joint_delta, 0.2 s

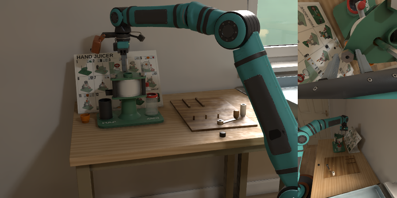R joints -32 22 69 0 89 -42, 753 432 224, 0 -1 -100, -96 27 0, 40. Camera -672 712 505, 92 -25 -29, -27 -96 -3

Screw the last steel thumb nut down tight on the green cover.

R500499501499499120500
